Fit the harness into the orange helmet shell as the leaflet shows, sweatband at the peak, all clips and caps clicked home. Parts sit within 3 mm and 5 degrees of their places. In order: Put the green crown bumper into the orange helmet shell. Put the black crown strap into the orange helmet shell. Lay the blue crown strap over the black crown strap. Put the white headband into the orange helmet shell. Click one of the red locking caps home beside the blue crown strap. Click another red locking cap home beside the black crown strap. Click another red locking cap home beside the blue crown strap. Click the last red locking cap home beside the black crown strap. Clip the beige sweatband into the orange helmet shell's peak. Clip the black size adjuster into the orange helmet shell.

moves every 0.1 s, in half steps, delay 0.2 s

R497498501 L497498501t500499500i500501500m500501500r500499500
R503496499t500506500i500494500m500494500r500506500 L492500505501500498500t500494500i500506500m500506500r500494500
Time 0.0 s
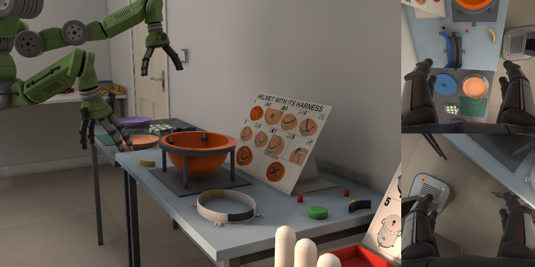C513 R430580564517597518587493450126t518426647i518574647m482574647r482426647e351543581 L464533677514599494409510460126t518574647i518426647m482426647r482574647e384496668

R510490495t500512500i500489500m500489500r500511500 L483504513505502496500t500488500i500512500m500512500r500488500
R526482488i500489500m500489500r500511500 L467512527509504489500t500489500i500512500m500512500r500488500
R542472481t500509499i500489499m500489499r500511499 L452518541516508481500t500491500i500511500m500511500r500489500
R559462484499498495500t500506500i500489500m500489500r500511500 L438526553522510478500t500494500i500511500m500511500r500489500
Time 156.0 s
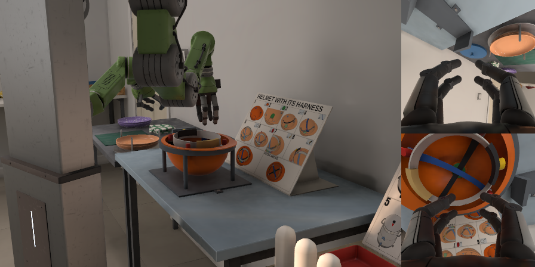C513 R511571613507600502481499598045t518470647i518530647m482531647r482470646e487537543 L457568681534564569407516532025t518520647i518479647m482479647r482521646e403555574

R598488422505532487500
R596486418505532487500
R592488417507532488500
R588488415507534488500
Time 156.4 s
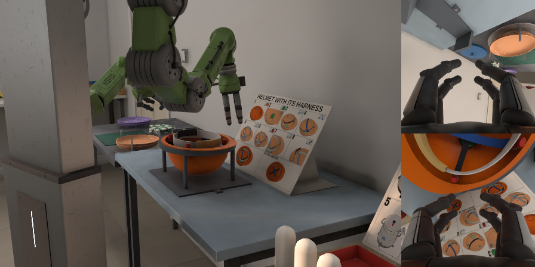C513 R532568598515599504504495600045t518470647i518530647m482531647r482470646e491540534 L457568681534564569407516532025t518520647i518479647m482479647r482521646e403555574

R583488412509532489500
R578486409509530489500
R574488407509530489500
R571488405509532489500
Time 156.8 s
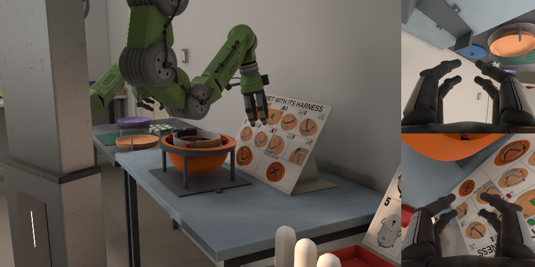C513 R550565582523597506526488596045t518470647i518530647m482531647r482470646e493543527 L457568681534564569407516532025t518520647i518479647m482479647r482521646e403555574

R570488400511532490500
R568488399511530490500
R566488397511530490500
R565488396513532489500
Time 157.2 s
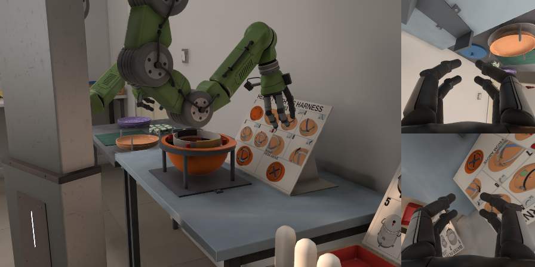C513 R566563562531595507545479587045t518470647i518530647m482531647r482470646e494546520 L457568681534564569407516532025t518520647i518479647m482479647r482521646e403555574

R558488400513530489500
R550488409511526490500
R538490432509518493500
R524494456505512496500
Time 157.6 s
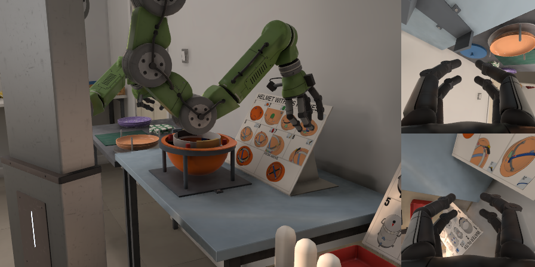C513 R579561542539592509560468573045t518470647i518530647m482531647r482470646e497549515 L457568681534564569407516532025t518520647i518479647m482479647r482521646e403555574

R512496477502508497500
hold
hold
hold
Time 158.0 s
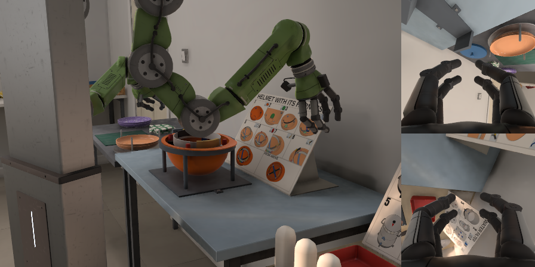C513 R586560531542590509566462565045t518470647i518530647m482531647r482470646e499550513 L457568681534564569407516532025t518520647i518479647m482479647r482521646e403555574

hold
hold
hold
R496500500
hold
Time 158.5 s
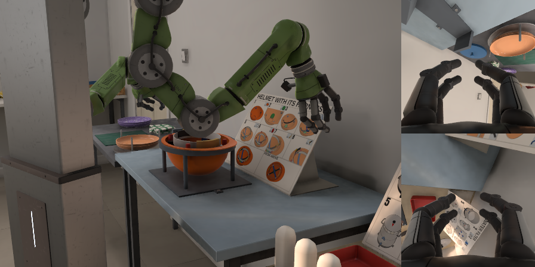C513 R586559531543590509566462565045t518470647i518530647m482531647r482470646e499550513 L457568681534564569407516532025t518520647i518479647m482479647r482521646e403555574

hold
R498498499
hold
hold
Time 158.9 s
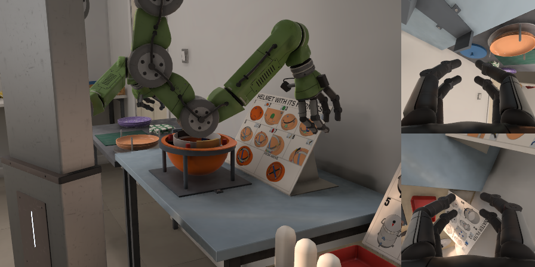C513 R585560531543590509566462565045t518470647i518530647m482531647r482470646e499550513 L457568681534564569407516532025t518520647i518479647m482479647r482521646e403555574

hold
hold
hold
hold
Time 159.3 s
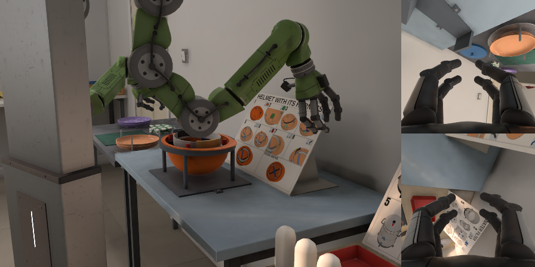C513 R585559531543590509566462565045t518470647i518530647m482531647r482470646e499550513 L457568681534564569407516532025t518520647i518479647m482479647r482521646e403555574

hold
hold
hold
hold
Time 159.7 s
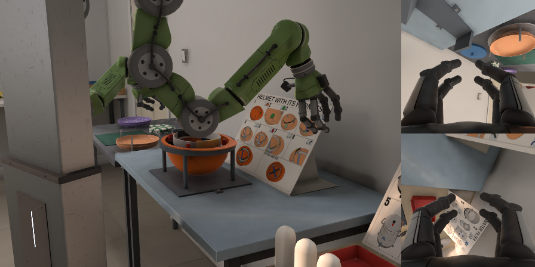C513 R585559531543590509566462565045t518470647i518530647m482531647r482470646e499550513 L457568681534564569407516532025t518520647i518479647m482479647r482521646e403555574

done
